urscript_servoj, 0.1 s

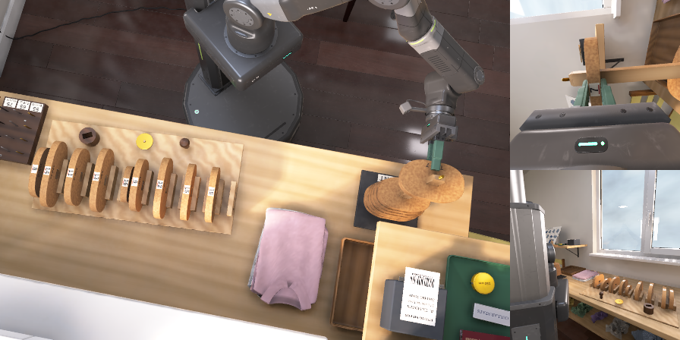R joints -26 54 70 82 -78 34, 707 68 371, 65 -76 0, 0 0 -100, 20. Torso joints 533. Base. Camera 623 -439 1478, -16 14 -98, 62 78 1
servoj([-0.4589, 0.9386, 1.2166, 1.4362, -1.3674, 0.5985])
rq_move(209)
set_torso([0.533])
set_base([0.000, 0.000, 0.0000])

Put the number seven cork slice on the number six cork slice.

servoj([-0.4622, 1.0348, 1.2110, 1.4201, -1.3833, 0.6896])
rq_move(255)
set_base([0.000, 0.000, 0.0003])
